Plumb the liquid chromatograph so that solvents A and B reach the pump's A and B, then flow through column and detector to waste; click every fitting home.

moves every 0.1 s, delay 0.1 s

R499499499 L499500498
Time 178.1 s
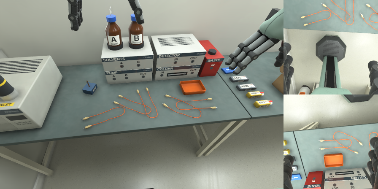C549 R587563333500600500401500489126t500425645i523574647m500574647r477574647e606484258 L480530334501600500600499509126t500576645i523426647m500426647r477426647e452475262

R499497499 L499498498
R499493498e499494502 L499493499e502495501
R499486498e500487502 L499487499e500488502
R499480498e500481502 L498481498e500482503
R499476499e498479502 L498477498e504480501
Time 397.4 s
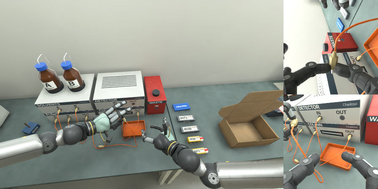C549 R504652323441541569580523555036t500472645i523600631m500526647r477603629e620606269 L481648336578530555475595482005t500515629i523422645m500493631r477422645e371592260

R484504508 L526528499
R492503506 L516516499502500499500
R497501502
L502501498
hold
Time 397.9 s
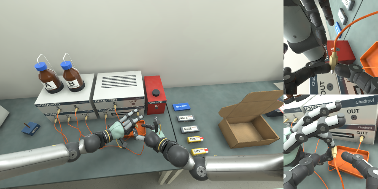C549 R498654326439541568579525556036t500472645i523600631m500526647r477603629e617608272 L491659336579526556478597485005t500515629i523422645m500493631r477422645e378601263

hold
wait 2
R501500499 L500499500
hold
hold
R499503503498500500500t500501500i500502498m500499500
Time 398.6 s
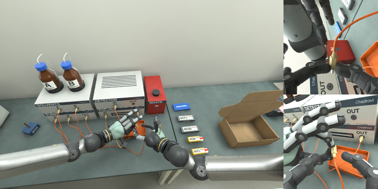C549 R498654326439541568579525556036t500472645i523600631m500526647r477603629e617608272 L491659337578526556478596485005t500515629i523422645m500493631r477422645e378601263

R498507507497500499500t500505500m500496500
R496508510498500499500m500495500
R494508509499500499500t500505500m500495500
R494506507t500505500m500495500
R495503504t500505500m500495500
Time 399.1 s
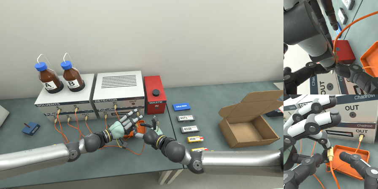C549 R496658330439543567579526555028t500476645i523600632m500522647r477603629e615608275 L491659337578526556478596485005t500515629i523422645m500493631r477422645e378601263

Rt500505500m500495500
Rt500505500m500495500
Rt500505500m500495500
Rt500505500m500495500
Rt500505500m500495500
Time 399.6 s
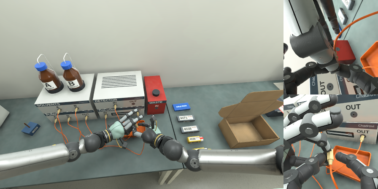C549 R495659332439544566579526555015t500483645i523600632m500515647r477603629e613609276 L491659337578526556478597485005t500515629i523422645m500493631r477422645e378601263

Rt500505500m500495500
Rt500499500m500495500
Rt500514493i500501499m500479489r500497502
Rt500527484i500499501m500460472r500494505
Rt500538474i500495504m500451455r500494505
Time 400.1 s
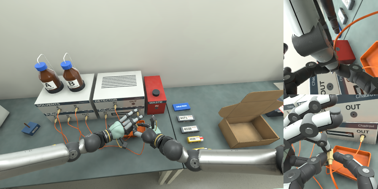C549 R495659332439544566579526555006t500486645i523599632m500510646r477601630e613609276 L491659337578526556478597485005t500515629i523422645m500493631r477422645e378601263

Rt500536475i500494505m500452457r500494505
Ri500493505m500452457r500494505
Rt500535476i500494504r500493505
Rm500451456r500493504 L500499500t500496498m500507495
R500499500i500495503r500493504 Lt500499500m500503499
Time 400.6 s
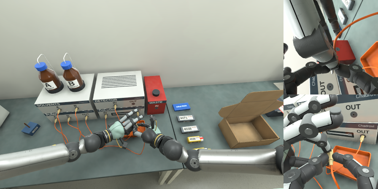C549 R495659332439544566579526555004t500488643i523591638m500509646r477593637e613609276 L491659337578526556478596485005t500515629i523422645m500493631r477422645e378601263

Ri500494504r500493504 L499499501t500501500m500499500
R499499500i500494504r500493504
Rr500493504 Lt500501500m500499500
Ri500499500r500494503 Lt500502500m500499500
L500499499t500504500m500496500
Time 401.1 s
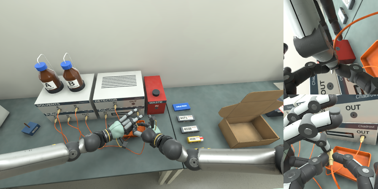C549 R495659332439544567579526555004t500488643i523584643m500510646r477582643e613609276 L490659337578526556478596485007t500516629i523422645m500492631r477422645e378600263

L497498496t500508500i500492496m500490500r500492496
R500500500t500534477i500498501r500498501 L492497493t500510500i500487493m500487500r500486493
R499500504500503498500i500496502 L484495489499500501500t500511501i500486492m500487499r500486492
R497500509500508496500 L476493485498500502500t500511501i500487491m500488500r500487491e482481489
R495500516501514493500 L466493485495500507500t500507501i500489492m500492500r500488491
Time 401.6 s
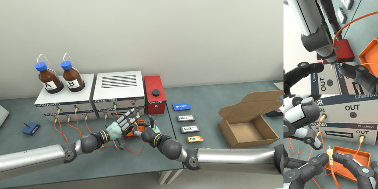C549 R494659333441544567580525554004t500488643i523583643m500509646r477578645e612610276 L486657335578527556478596484028t500525629i523411639m500480631r477410639e375598261

R493501524502519490500i500498501e455528509 L459494487491500512500t500503500i500492494
R491502529504522489500e439531512 L454495489489500516500t500499499r500494495
R491503530506523490500e428530511 L452496490487501518500i500496497
R493505528506521491500e430523508 L454497491487501518500
R494506528507518493500e436518501 L457496491488500518500r500499499
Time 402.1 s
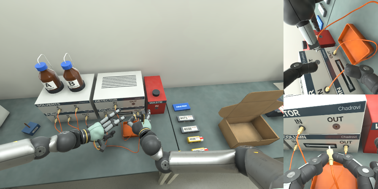C549 R491661348478547586597507521004t500488643i523580645m500509646r477578645e580626281 L462655328567556548454583467040t500530629i523399630m500472631r477398630e361576251

R496507526505512495500e456513494 L468497493490500514500i500499499
R499509522503506498500 L481498496493501509500
R500508517502503499500 L492498498
R500505511 L499499499499500502500
R500502505500500500500
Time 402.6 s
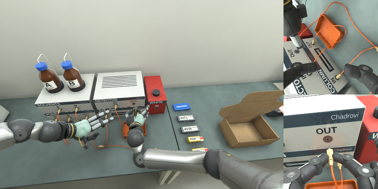C549 R490665360494542591600500506004t500488643i523579645m500509646r477578645e567629280 L449655325556573540441569458040t500530629i523398629m500472631r477398629e359570249

hold
hold
hold
hold
R502499499 L502499499
R502498499 L503499499
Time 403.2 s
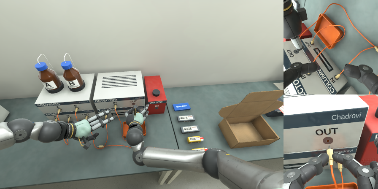C549 R490666361494542590600500506004t500488643i523579645m500509646r477578645e567629280 L449655325555573540441568457040t500530629i523397629m500472631r477398629e359570250

hold
hold
hold
R500499502501501500500
R499500504501502500500
R498500505
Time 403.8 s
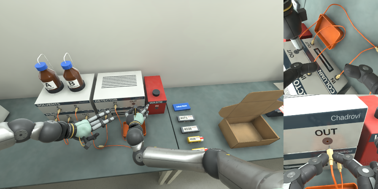C549 R490666362495542591600500506004t500488643i523579645m500509646r477578645e566629280 L450655325555573540441568457040t500530629i523397629m500472631r477398629e359570250

R498499505501502501500
R499499506
R500499506500500500500
R500498506
R501498506t500534478i500499500m500451455
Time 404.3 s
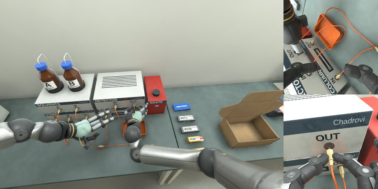C549 R488666365497541591600500503004t500488643i523579645m500510646r477578645e563629281 L450655325556573540441568457040t500530629i523397629m500472631r477398629e360570250

R500498509
R500498511
R500498509e499496506
Rt500534477i500499500m500451457
R501498508
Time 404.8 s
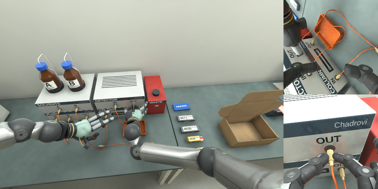C549 R488666368497541591600500504003t500489643i523578645m500510646r477578645e563628283 L449655326556573540441568457040t500530629i523397629m500472631r477398629e359570251

hold
hold
R501498504
R501499502
R501499501
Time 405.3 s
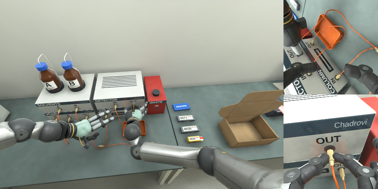C549 R488666367497541591600500504003t500489643i523577645m500510646r477578645e563628283 L449655326556573540441568457040t500530629i523397629m500472631r477398629e359570251

hold
hold
Rt500527484m500459470
R501499501t500510496m500483493
Rt500499500m500499500
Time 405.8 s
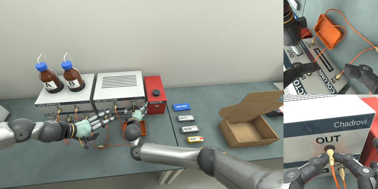C549 R488666367497541591600500503004t500489643i523577645m500511646r477578645e563628282 L450655325555573540441568457040t500530629i523397629m500472631r477398629e359570250

Rm500499500
Rt500499500m500499500
R501499499m500499499
R502500491t500497500i500502499m500502499r500502499
R503501484t500497500m500502499
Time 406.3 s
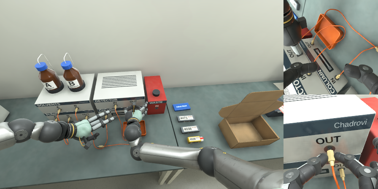C549 R488666365497541591600500504009t500486643i523577645m500513647r477578645e564629281 L450655325556573540441568457040t500530629i523397629m500472631r477398629e360570250

R503500487t500497500m500502499
R502499495i500507497m500503500r500507496
Rt500498501i500515492r500514492
Ri500515492r500516490
Rt500498501i500513491r500516489
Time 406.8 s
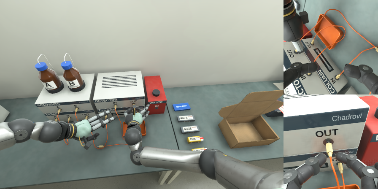C549 R489666363497541591600500504015t500483644i523588640m500516646r477588640e564629280 L450655325556573540441568457040t500530629i523397629m500472631r477398629e359570250

Ri500511492
Rt500501501i500509493m500497500r500508494
R501498499t500503501m500496501
Rm500496500
Rt500505500m500495500
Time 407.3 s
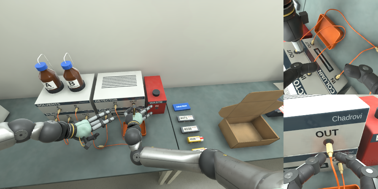C549 R489666363497541591600500504013t500483645i523602630m500514647r477603629e564629280 L450655325556573540441568457040t500530629i523397629m500472631r477398629e359570250

Rt500505500m500494500
Rt500505500
Rt500505500m500495500
Rt500503500m500499500
Rt500508496i500499501m500487493r500499501
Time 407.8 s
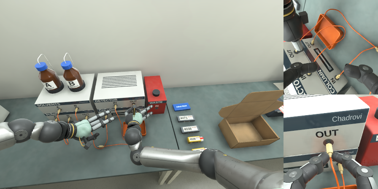C549 R489666363497541591600500504003t500489645i523603629m500509647r477603629e564629280 L450655325556573540441568457040t500530629i523397629m500472631r477398629e359570250

Rt500517491i500496504m500473485r500496504
Rt500523487i500494505m500465478r500493506
Ri500493506r500492506
Ri500494505r500493505
Ri500494505r500494505
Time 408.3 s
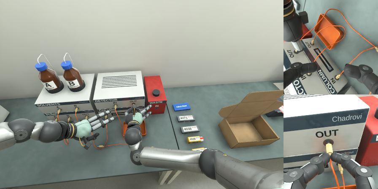C549 R489666363497541591600500504000t500490645i523597634m500507646r477595635e564629280 L450655325556573540441568457040t500530629i523397629m500472631r477398629e359570250

Ri500493505r500493504
Rr500493504
Rr500493504
Ri500497502r500493504
Ri500497502r500493504
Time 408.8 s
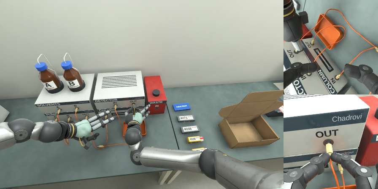C549 R489666363497541591600500504000t500490645i523590640m500507646r477586641e564629280 L450655325556573540441568457040t500530629i523397629m500472631r477398629e359570250

hold
hold
R501499502
R500498504
R500497507
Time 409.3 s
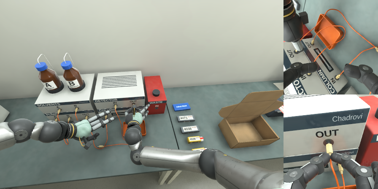C549 R489666363497541591600500504000t500490645i523587641m500507646r477580645e564629280 L450655325556573540441568457040t500530629i523397629m500472631r477398629e359570250

R500497510e498496507
R501496512
R501496514
R501496517
R501496519
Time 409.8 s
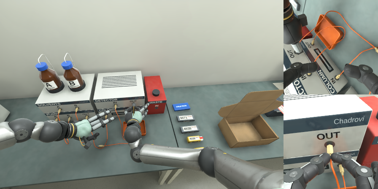C549 R488666365496542591600500504000t500491644i523587641m500507646r477580645e564629283 L449655326556573540441568457040t500530629i523397629m500472631r477398629e359570252

R500497518
R500496520t500517492i500501499m500472485
R501495520t500513495i500502498m500477490r500501499
R501496519t500509497i500503498m500483494r500504498
R502498513t500505499i500502498m500489497r500507496
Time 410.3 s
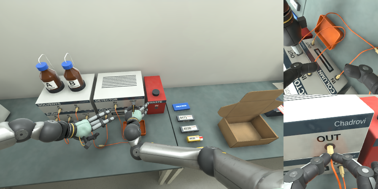C549 R488665367497542591600500504000t500491644i523588640m500508645r477580644e563629284 L449655326555573540441568458040t500530629i523397629m500472631r477398629e359570252

R502500506t500504499i500502498m500490498r500510494
R502501501i500503497r500510494e500500501
R503501498i500505497r500508495
R503501498t500505498m500488496
Rt500507497m500487495
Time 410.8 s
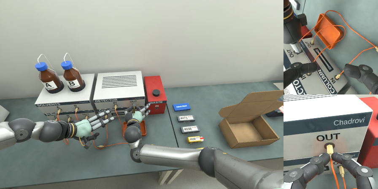C549 R489665365497541591600500504001t500490645i523593637m500508647r477592637e564629281 L450655325556573540441568457040t500530629i523397629m500472631r477398629e360570250

hold
Rt500509496i500499501m500485493r500499500
Rr500499501 L501500499
R501500499t500503498i500501499m500493496r500502499 L499503499496497501500
R501500498t500491500i500506495m500507499r500507495 L498507499492493502500
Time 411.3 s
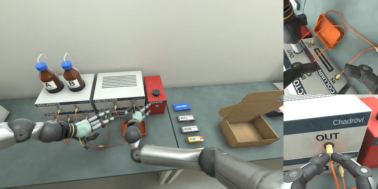C549 R489665365497541591600500504000t500490645i523593637m500507647r477593637e564629281 L449655325555573540441568457040t500530629i523397629m500472631r477398629e359570250

Rt500484500i500508494m500517500r500509493 L496513499486488504500
R501500497t500483500i500508493m500519500 L493519498480483507500
R502496494r500505496 L492522497478479509500
R502492490t500494500m500507500 L491524497478477510500
R503487484i500502498m500502500 L491524497480476511500
